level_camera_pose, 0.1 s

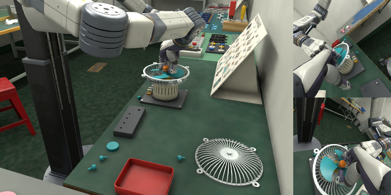R 79 346 840, 0 100 1, -39 0 92, 17, tips 17 24 106, 17 69 108, 6 44 74, -10 40 66, -21 39 59. L 77 362 930, -8 96 -27, 32 28 91, 66, tips 15 6 125, 18 -105 124, 6 -44 75, -10 -41 66, -21 -39 60. Base. Camera 459, 0 48 88, 100 0 0
R520586460500600501461500592017t500500500i500500500m500500500r500500500l500500500 L519590482492596473532528591066t500500500i500500500m500500500r500500500l500500500 B500500500

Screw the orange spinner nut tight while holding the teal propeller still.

R520587460501600500488500599019t500499500i499501501l499500500 L520591482492597475530526592061i496511503m499500500
